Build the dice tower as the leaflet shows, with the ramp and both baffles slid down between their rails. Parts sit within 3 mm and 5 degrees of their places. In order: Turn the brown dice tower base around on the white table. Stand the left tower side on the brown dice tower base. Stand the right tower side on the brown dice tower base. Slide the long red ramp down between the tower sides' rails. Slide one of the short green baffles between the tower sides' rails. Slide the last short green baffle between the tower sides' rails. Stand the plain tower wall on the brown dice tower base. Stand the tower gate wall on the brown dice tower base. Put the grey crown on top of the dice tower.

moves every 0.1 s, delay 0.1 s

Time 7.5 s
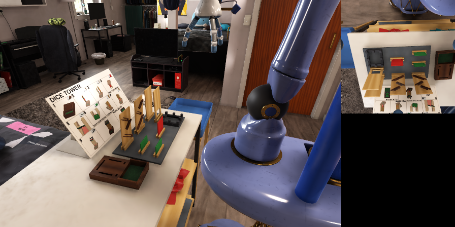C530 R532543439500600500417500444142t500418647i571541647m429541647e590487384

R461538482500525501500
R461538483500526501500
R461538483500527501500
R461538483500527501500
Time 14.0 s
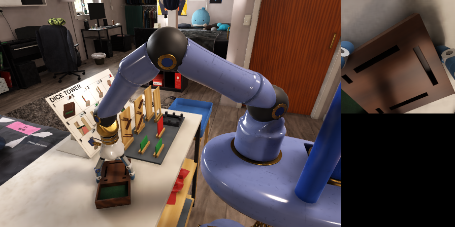C530 R450648394500600500583500556116t500430649i550530652m439534650e502529365

R503499499499517500500t499529502
R502499499499514500500t499530501i477490499
R501498500500511500500t499530501
R501499499499507500500t498530502i478490499
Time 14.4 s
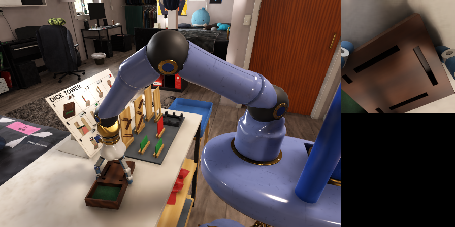C530 R451648393501600501594499534116t500431649i550530652m439534650e502530362

R501499499499505501500t498529501
Rt498528501i479490499
Rt498529502m536466498
Rt498529502i480491500
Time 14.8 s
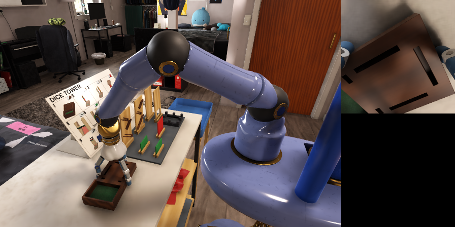C530 R452648393500600500596500529116t500431649i550531651m439534650e502530362

Rt498529502
Rt498530502i481491500
Rt498529502
R500498500t498529502i482491500
Rt498529502
Rt497530502i483491500
Rt497530501
Rt497529501i484492500
Rt497529501
R500498501t498514502i492496500m519485502
Rt500499500i499500500m500500501
Ri501500500m499500500
Rt500498500i501500501m499499501
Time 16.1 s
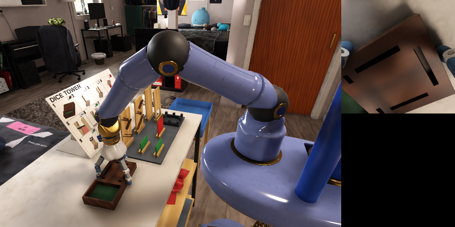C530 R451647393500600500596500528120t500429649i551532651m437537649e502529362

R500498499t500498500i502501501m499499501
Rt500498500i502501501
R500500500t500490499i509504499m497501499
Ri512506497m495503498
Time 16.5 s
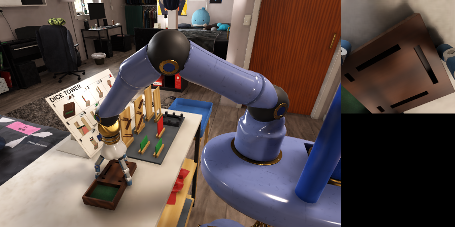C530 R451647393500600500596500529127t500425649i555533652m435537650e503529362

Rt500493498i513506496m493504497
Ri510505496m495503498
Rt500500499
Ri504502498
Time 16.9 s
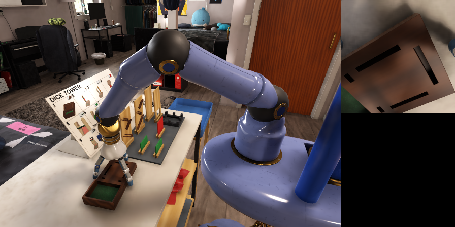C530 R451647393500600500596500529142t500418647i568540648m429541647e503529362

hold
hold
R500495500t500506500i496498499m505498499
R500489500t500512500i491495500m510495500
R500481500t500512500i490494500
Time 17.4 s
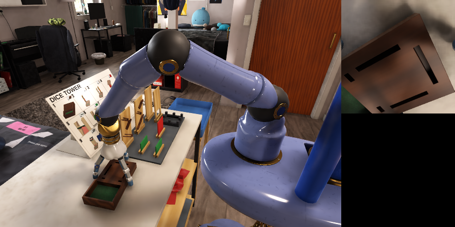C530 R451646393500600500596500529140t500422647i568539647m432539647e503528362

R501476501t500509500i490494500m509495500
R502477504t500506500i491494500m509495500
R505479508t500505500i491495500m508495500
R509475515t500505500i491495500m508495500
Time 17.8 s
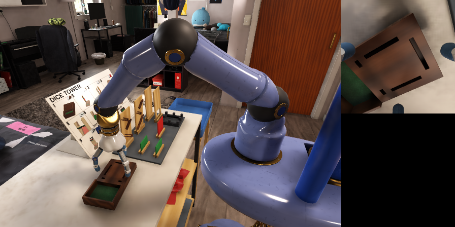C530 R452636394499600500596501528113t500434647i555532647m444533647e507522362

R512468522t500506500i490495500m509495500
R516462527500498499500t500507500i491495500m509495500
R518459530500496500500t500508500i490494500m509495500
R519456531500494500500t500508500i490494500m509494500
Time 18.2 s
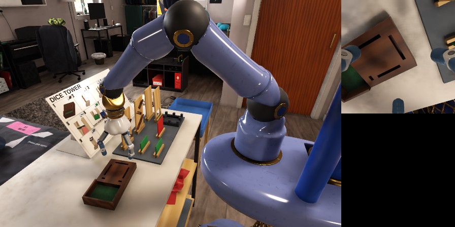C530 R458622404499600500595501531092t500442647i544526647m454527647e515511368

R518455532501492500500t500508500i490494500m509494500
R514459535501491500500t500508500i489494500m510494500
R510464539501490500500t500508500i489494500m511494500
R505471546500490500500t500511499i489494499m511494499
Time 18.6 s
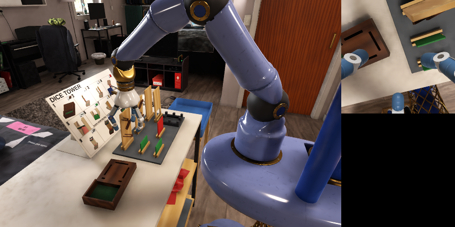C530 R465603419498600500591502542068t500452647i532519647m465520647e524502375

R502478551500490500500t500512499i495497499m510494499
R500483555501489500500t500512500i496497500m506497500
R499486555501489500500t500511500m504498500
R499489555501490500500t500502500i495497499m505497499
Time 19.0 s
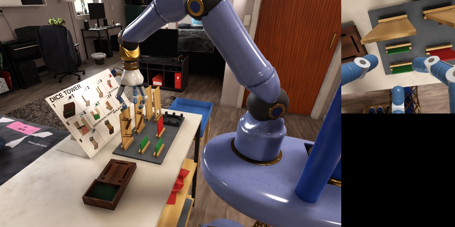C530 R466594441497600501583502556044t500466647i524514647m475514647e520505388

R498491553501492501500t500510496i484491493m516490493
R498494546501494501500t500504500i500501500m500499500
R499496537501495501500t500507499i495497498m506497498
R499499525t500497502i508504503m492505503
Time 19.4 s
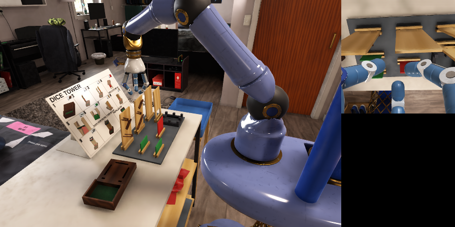C530 R465591462497600501576502565027t500474645i517510644m483509644e516511401

R499501514500498501500t500499501
R500501506i506503502
hold
R500500500
